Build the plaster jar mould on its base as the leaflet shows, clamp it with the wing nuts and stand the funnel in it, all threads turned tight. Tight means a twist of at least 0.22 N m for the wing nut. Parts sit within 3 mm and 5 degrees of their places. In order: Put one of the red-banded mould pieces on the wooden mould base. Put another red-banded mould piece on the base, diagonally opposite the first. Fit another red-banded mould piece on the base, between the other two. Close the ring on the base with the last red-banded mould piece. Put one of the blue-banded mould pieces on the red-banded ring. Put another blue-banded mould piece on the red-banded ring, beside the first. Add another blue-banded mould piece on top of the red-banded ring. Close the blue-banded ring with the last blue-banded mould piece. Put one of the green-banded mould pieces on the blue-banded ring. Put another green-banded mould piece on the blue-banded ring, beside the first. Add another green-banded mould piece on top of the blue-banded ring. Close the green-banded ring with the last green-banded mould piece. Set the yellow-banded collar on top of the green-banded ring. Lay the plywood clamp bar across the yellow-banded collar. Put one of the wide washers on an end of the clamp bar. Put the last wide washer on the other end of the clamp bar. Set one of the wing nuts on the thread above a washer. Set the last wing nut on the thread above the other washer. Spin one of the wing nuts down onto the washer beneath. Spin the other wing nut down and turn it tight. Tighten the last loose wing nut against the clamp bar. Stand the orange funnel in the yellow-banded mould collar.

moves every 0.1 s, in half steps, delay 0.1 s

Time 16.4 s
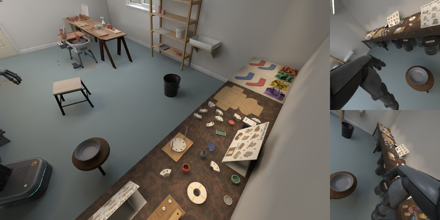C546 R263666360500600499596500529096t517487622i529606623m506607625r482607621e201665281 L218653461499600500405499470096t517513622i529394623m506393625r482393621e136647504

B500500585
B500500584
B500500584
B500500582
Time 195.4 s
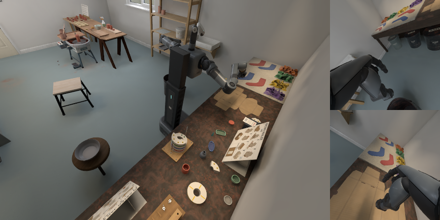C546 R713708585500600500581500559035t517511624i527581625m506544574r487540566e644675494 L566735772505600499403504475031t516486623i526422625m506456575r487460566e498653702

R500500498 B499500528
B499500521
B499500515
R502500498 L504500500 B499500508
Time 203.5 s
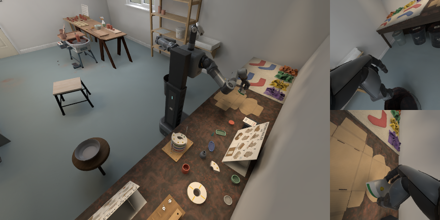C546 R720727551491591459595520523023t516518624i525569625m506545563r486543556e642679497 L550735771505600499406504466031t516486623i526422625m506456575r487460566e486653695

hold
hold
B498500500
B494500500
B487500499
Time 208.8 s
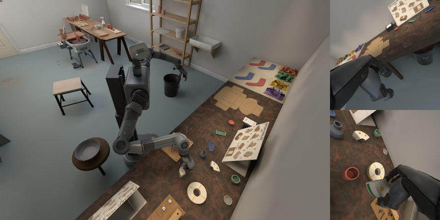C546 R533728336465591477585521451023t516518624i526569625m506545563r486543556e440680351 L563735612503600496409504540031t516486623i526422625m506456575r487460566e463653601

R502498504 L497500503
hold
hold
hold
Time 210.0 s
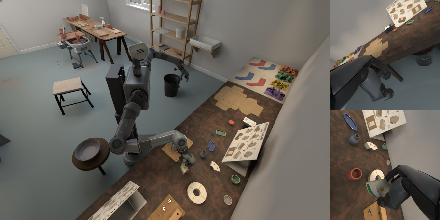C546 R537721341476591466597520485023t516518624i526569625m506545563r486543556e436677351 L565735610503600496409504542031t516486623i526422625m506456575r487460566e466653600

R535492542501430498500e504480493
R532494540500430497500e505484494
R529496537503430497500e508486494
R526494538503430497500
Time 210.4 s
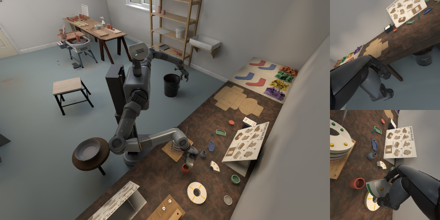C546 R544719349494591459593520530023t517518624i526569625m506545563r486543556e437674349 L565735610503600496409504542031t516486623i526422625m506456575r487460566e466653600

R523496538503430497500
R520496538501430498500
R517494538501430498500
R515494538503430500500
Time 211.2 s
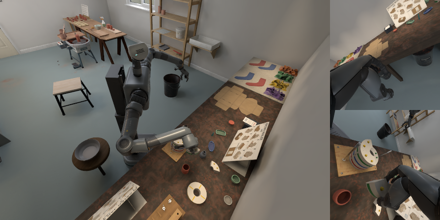C546 R554718368535592480512517598023t517518624i526569625m506545563r486543556e450670346 L565735610503600496409504542031t516486623i526422625m506456575r487460566e466653600

R502496541503430500500
R498496543500430500500
R495494543500430500500
R493496546502430501500
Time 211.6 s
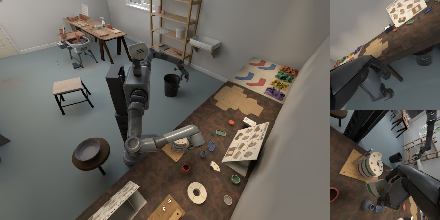C546 R555717378539592501460516590023t517518624i526569625m506545563r486543556e461669346 L565735610503600496409504542031t516486623i526422625m506456575r487460566e466653600

R490496546502430501500
R486496551502430501500
R483498554502432501500t503521496
R482500555500438500500e551496511
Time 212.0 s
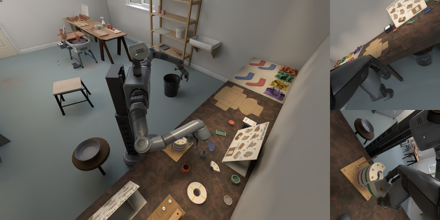C546 R552717388533592520423514562023t517518624i526569625m506545563r486543556e473671347 L565735610503600496409504542031t516486623i526422625m506456575r487460566e466653600

R483502554499446502500e545476506
R485506545499460502500e533478504
R489512535502476501500e522494505
R488526529502490501500
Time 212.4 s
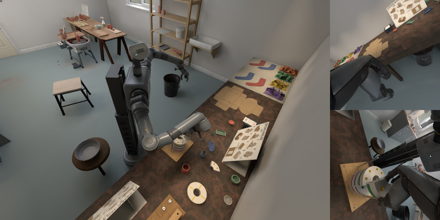C546 R549718400522592531404514525023t516518624i525569625m506545563r486543556e482669349 L565735610503600496409504542031t516486623i526422625m506456575r487460566e466653600

R489540525
R494540516500500500500
R498528506
R500514500
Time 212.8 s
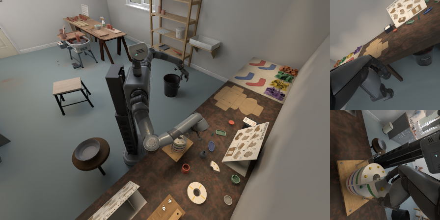C546 R547726406519592533403513521023t516518624i525569625m506545563r486543556e484673351 L565735610503600496409504542031t516486623i526422625m506456575r487460566e466653600

hold
R500500500
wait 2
R503500503501494498500
R505504507503490497500
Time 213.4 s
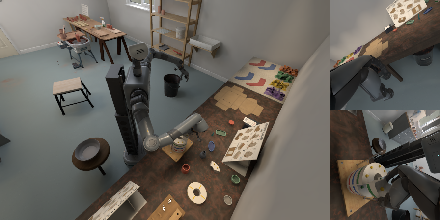C546 R547727406520592533403513521023t516518624i525569625m506545563r486543556e484674351 L565735610503600496409504542031t516486623i526422625m506456575r487460566e466653600

R505516507501492498500
R503530503501496498500
R500540500
R498544499
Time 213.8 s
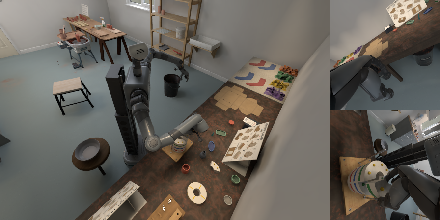C546 R548731407519592535402514516023t516518624i525569625m506545563r486543556e485676352 L565735610503600496409504542031t516486623i526422625m506456575r487460566e466653600

R497536497
R494524495
R495516496
R498512499
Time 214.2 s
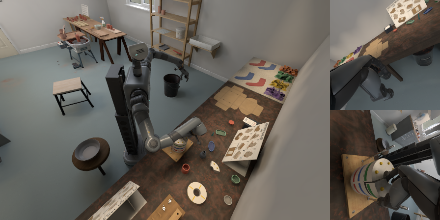C546 R547738407519591536402514515023t516518624i525569625m506545563r486543556e484679353 L565735610503600496409504542031t516486623i526422625m506456575r487460566e466653600

R500510500
R500508500
hold
hold
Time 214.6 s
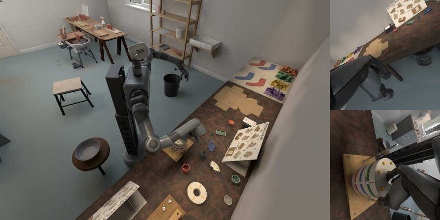C546 R547741406519592536402514515022t516518623i525569625m506545563r486543556e484680353 L565735610503600496409504542031t516486623i526422625m506456575r487460566e466653600

Rt505521496
R499500502
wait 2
Rt504516497i499483495
Rt501506500i499494499
Rt500499500i500501500
Rt500499500i500501500
Rt500499500i500502500
Rt500498500i500502500
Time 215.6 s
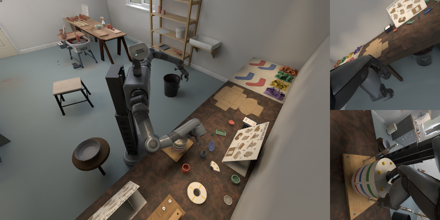C546 R547741407519592535402514515026t516515624i526571625m506545563r486543556e484680353 L565735610503600496409504542031t516486623i526422625m506456575r487460566e466653600

Rt501495500i501507500m500499502r500499502
Rt501493500i501510500m500499505r500498506
Rt501496500m500500506r500497506
Rt500499500m500500506r500498506
R500498500t500501500m500500506r500499505
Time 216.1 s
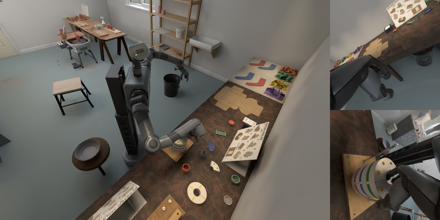C546 R547741407519592536402514515035t516510624i526579625m506544567r487541560e484680353 L565735610503600496409504542031t516486623i526422625m506456575r487460566e466653600

R500486500m500499505
R500474500
R500462500r500500501
R501454498
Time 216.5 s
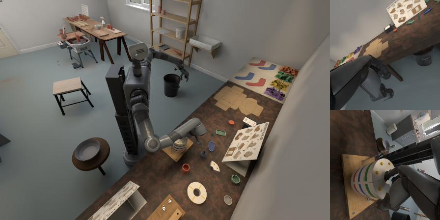C546 R547738407519591536402514515035t517510624i527581625m506543574r487540566e484679353 L565735610503600496409504542031t516486623i526422625m506456575r487460566e466653600

R510456498497508503500
R523462498496520505500t500497500i500504500
R548472493496534507500
R570482488497546510500e537500515
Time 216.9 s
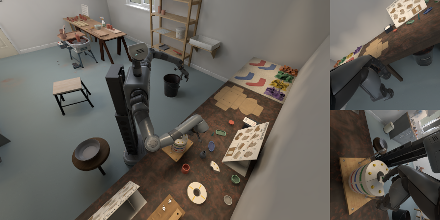C546 R549729406520592532403513522036t517510624i527582625m506543574r487540566e485676352 L565735610503600496409504542031t516486623i526422625m506456575r487460566e466653600

R581494487497556513500
R584502487497564513500
R578506485498566514500
R572506483500568516500
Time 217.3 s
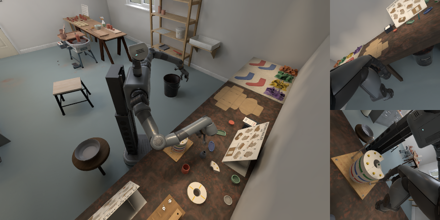C546 R566727403522595521420506559040t516508624i527585625m506543574r487540566e494677357 L565735610503600496409504542031t516486623i526422625m506456575r487460566e466653600

R569506477503568515500
R564508470504566514500
R561508465505566512500
R556508461508568512500
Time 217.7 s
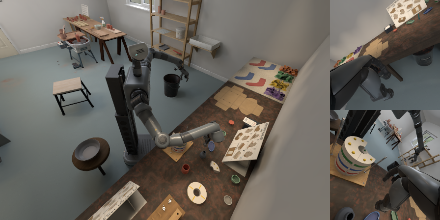C546 R581729398518598512459497591040t516508624i527585625m506543574r487540566e500679361 L565735610503600496409504542031t516486623i526422625m506456575r487460566e466653600

R550508456509568511500e495498496
R545508449511568509500
R541508443512568507500
R536510439513568506500
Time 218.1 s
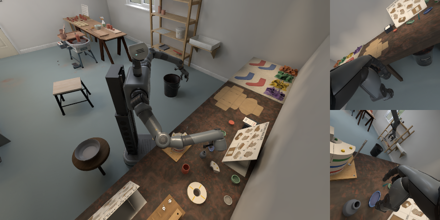C546 R592731389514599510509489599040t516508624i527585625m506543574r487540566e500679361 L565735610503600496409504542031t516486623i526422625m506456575r487460566e466653600

R533510436515566504500
R530512431514566502500
R528516427516568500500
R523526426514568499500e466506484
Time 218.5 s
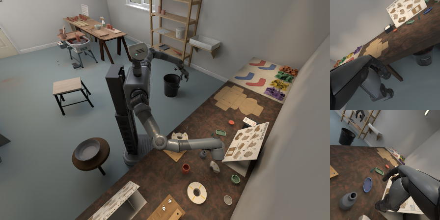C546 R600733375515598513557480580040t516508624i527585625m506543574r487540566e495681358 L565735610503600496409504542031t516486623i526422625m506456575r487460566e466653600

R521546431513564498500e469510490
R519560440512560495500
R513564456510548495500
R508564472507534495500
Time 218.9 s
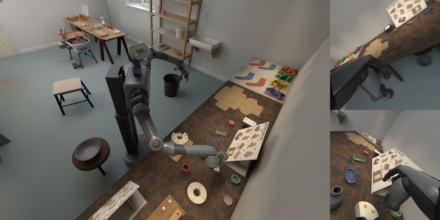C546 R605742360523596515587472542040t516508624i527585625m506543574r487540566e489684357 L565735610503600496409504542031t516486623i526422625m506456575r487460566e466653600

R504566485503518497500
R502566491
R501550496
R498534499
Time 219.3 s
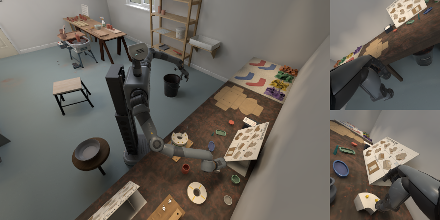C546 R607756356527595514591470527040t516508624i527585625m506543574r487540566e490690361 L565735610503600496409504542031t516486623i526422625m506456575r487460566e466653600

R500518500498500499500
hold
hold
hold
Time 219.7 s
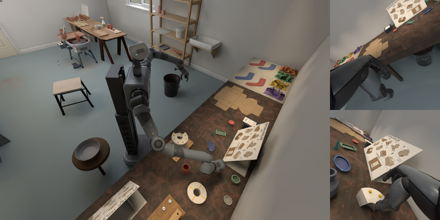C546 R607761356528595514591469527040t516508624i527585625m506543574r487540566e492692363 L565735610503600496409504542031t516486623i526422625m506456575r487460566e466653600

R495510503
R492524506500498500500
R495538506
R497544503
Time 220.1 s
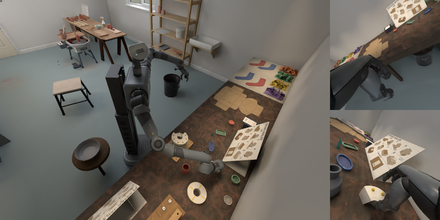C546 R605764357528595514591470528040t516508624i527585625m506543574r487540566e492693364 L565735610503600496409504542031t516486623i526422625m506456575r487460566e466653600

R499540502
R499530502
R500514500
R500504500
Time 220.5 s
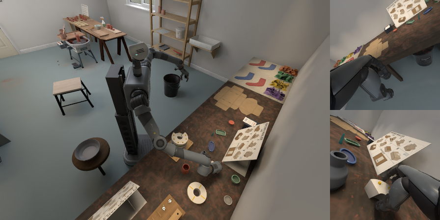C546 R605772358528595514591469528040t516508624i527585625m506543574r487540566e495697369 L565735610503600496409504542031t516486623i526422625m506456575r487460566e466653600

hold
Rt500502500i500498500
Rt500508500i499492500
Rt500511500i499489500
Rt500510500i499489500
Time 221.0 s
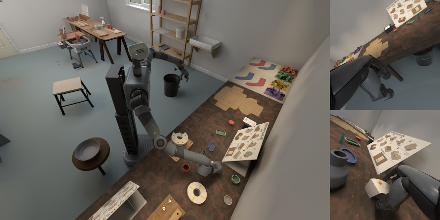C546 R605772358527595514591470528036t517510624i527582625m506543574r487540566e495697369 L565735610503600496409504542031t516486623i526422625m506456575r487460566e466653600

Rt500508500i499493500
Rt500507500i500502500
Rt501502499i500492498
Rt501512497i498480495m500500497r500500498
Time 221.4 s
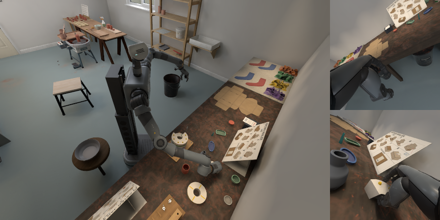C546 R605772358527595514591470528023t516520624i526576625m506543574r487540566e495697369 L565735610503600496409504542031t516486623i526422625m506456575r487460566e466653600

R500500500t502522494i497470491r500500497
Rt503525493i498474491m500500497r500500497
Rt504529492i498473491m500500497r500500497
Rt505526493i498476492m500500497r500500497
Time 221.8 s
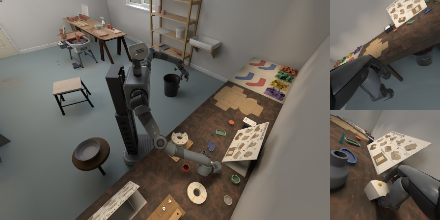C546 R605772358527595514591470528020t515520623i526570624m506543571r487540563e495697369 L565735610503600496409504542031t516486623i526422625m506456575r487460566e466653600

Rt505518497i499483496m500500497r500500497
Rt505512498i499487497m500500497r500500497
Rt504512498m500500497
R500498500t504511498i499487497m500500497r500501498
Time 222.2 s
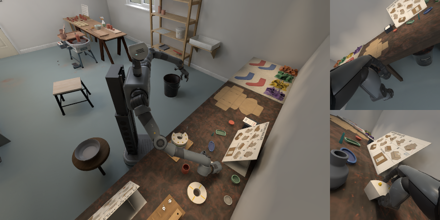C546 R605772358527595514591470528021t515520623i526571625m506544567r487540560e495697369 L565735610503600496409504542031t516486623i526422625m506456575r487460566e466653600

R499488502r500501498
R499472502500498500500t503513498m500501498
R498450499500496500500i499487497r500501499e482476469
R496428502500492500500m500501499
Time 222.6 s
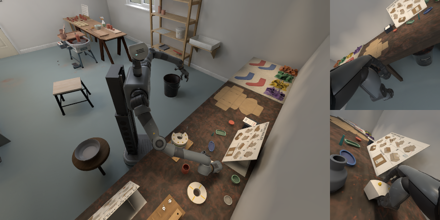C546 R605768358527595514591470529022t516519623i526571625m506544564r487541557e494696367 L565735610503600496409504542031t516486623i526422625m506456575r487460566e466653600

R492406506500484500500t503517497i499484496r500502499
R484390513500476500500t503520496i499481495
R470384527500468500500t503523495i498479494
R451390542502462501500t504525494i498477492e464452462
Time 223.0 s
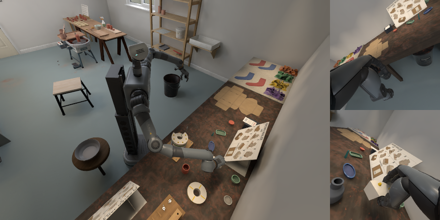C546 R603747360525595517586470541022t516519623i526570625m506545563r486543556e488688359 L565735610503600496409504542031t516486623i526422625m506456575r487460566e466653600

R430414561502456501500t505527493i498475491e456458465
R414440574502452501500t506528493e449470473
R406460580502452501500t506527493e453476478
R403468583502452501500t506526494i498476492
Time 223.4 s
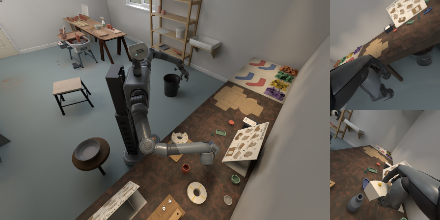C546 R587730374518595524568470567021t515519623i526569625m506545563r486543556e478679351 L565735610503600496409504542031t516486623i526422625m506456575r487460566e466653600

R404474586502452501500t506525494i498477492
R402474588502452501500t505524494
R401472586502456501500t505523495i498478493
R402472585502460501500i498479493e471476491
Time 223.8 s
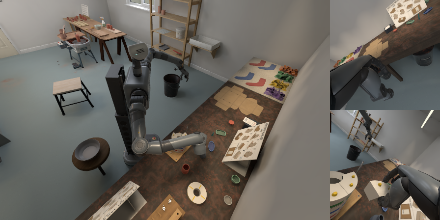C546 R565724393508596528542471586022t515519623i526569625m506545563r486543556e468675348 L565735610503600496409504542031t516486623i526422625m506456575r487460566e466653600

R409476580502466501500t505522495e472476492
R417480574502472501500i498480494e475482495
R431490560502480501500e475484495
R447500547502490501500t505523495
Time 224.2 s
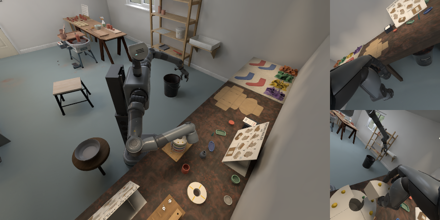C546 R546719410501596529521471593022t515519623i526569625m506545563r486543556e461669346 L565735610503600496409504542031t516486623i526422625m506456575r487460566e466653600

R460518535502496501500i498479493
R470534527
R483538514
R495532503
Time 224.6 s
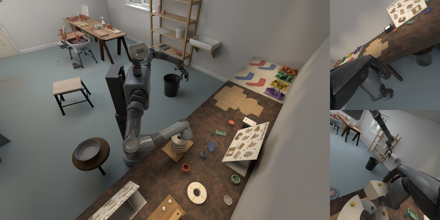C546 R538724417500595530518471594022t516519623i526569625m506545563r486543556e457669345 L565735610503600496409504542031t516486623i526422625m506456575r487460566e466653600

R500516500
hold
R500500500
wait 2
R499502504497500500500
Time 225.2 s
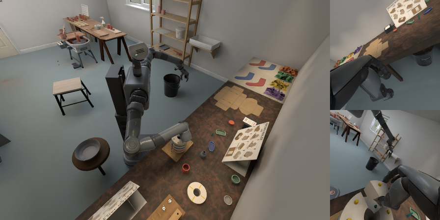C546 R537728417500595530518470594022t516519623i526569625m506545563r486543556e457671346 L565735610503600496409504542031t516486623i526422625m506456575r487460566e466653600

R495508509494500500500
R496520507
R497534503
R500540497e505514504
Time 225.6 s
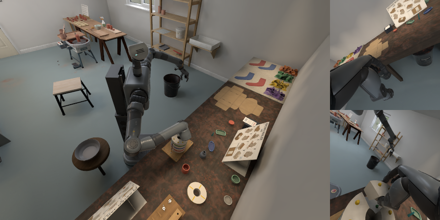C546 R537730418500596528518473595022t516519623i526569625m506545563r486543556e458671346 L565735610503600496409504542031t516486623i526422625m506456575r487460566e466653600

R501538496
R501528493
R501518493
R498514496
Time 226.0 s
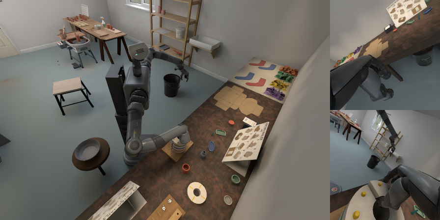C546 R537738418500596528518473594022t516519623i526569625m506545563r486543556e459674347 L565735610503600496409504542031t516486623i526422625m506456575r487460566e466653600

R498510499
R501508498
R501508498
Rt505524494
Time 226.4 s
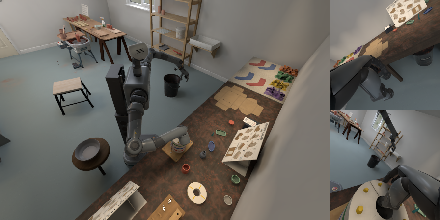C546 R537741417500596528518473594022t516519623i526569625m506545563r486543556e459676347 L565735610503600496409504542031t516486623i526422625m506456575r487460566e466653600

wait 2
Rt504518496i498483495
Rt501506499i499494499
Rt500499500i500501500
R500502500t500498500
Rt500498500i500501500
Rt500498500i500501500
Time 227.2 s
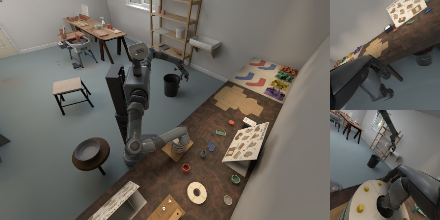C546 R537741417500596528518473595024t516518623i526572625m506545563r486543556e459676347 L565735610503600496409504542031t516486623i526422625m506456575r487460566e466653600

Rt500495500i500506500m500500502r500499502
Rt501493500i501510500m500499505r500499505
Rt501495500i501508500m500498507r500499505
Rm500499507r500499505
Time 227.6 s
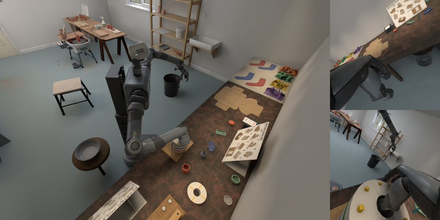C546 R537742417500596528518473595034t516512623i527580625m506544567r487542560e459676347 L565735610503600496409504542031t516486623i526422625m506456575r487460566e466653600

Rm500500506r500499505
Rr500499504
R498498499r500499503
R498488499t500501500
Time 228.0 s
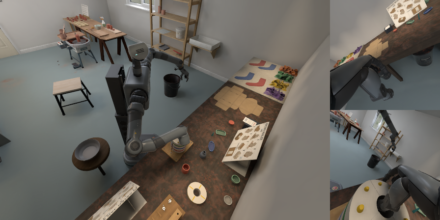C546 R537742417500596528518473595036t517510623i527582625m506543574r487541565e459676347 L565735610503600496409504542031t516486623i526422625m506456575r487460566e466653600

R500472500i500499500m500500501
R499446502
R499424502t500497500i500502500
R499416502e496456492
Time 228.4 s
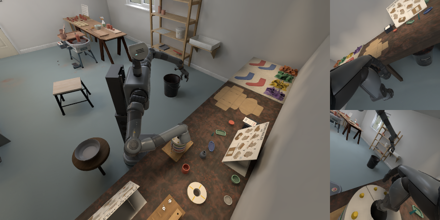C546 R537733417500596528518473595035t517511623i527581625m506543575r487540566e458673346 L565735610503600496409504542031t516486623i526422625m506456575r487460566e466653600

R498424499499500502500e494460492
R500442484499504502500i500501500e485472496
R506462465499510502500e474480497
R509488437497520500500e465490502
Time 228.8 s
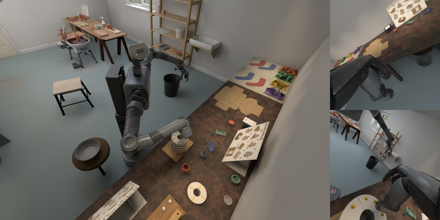C546 R537718415501596526521474594039t517508623i527584625m506543575r487540566e456664345 L565735610503600496409504542031t516486623i526422625m506456575r487460566e466653600

R512508411494528500500e455500504
R515526392493536502500e448508506
R517538384493544502500e450504507
R518544382492552504500e455494507
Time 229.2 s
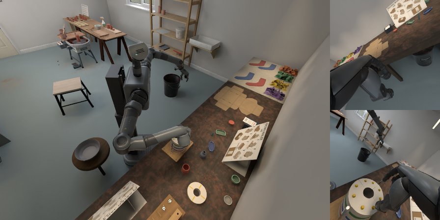C546 R540721394505597522543478588039t517508623i527584625m506543575r487540566e446664346 L565735610503600496409504542031t516486623i526422625m506456575r487460566e466653600

R520544381488556505500
R520544381488558505500
R518544379489560507500e489482501
R519544378491560508500e503472497
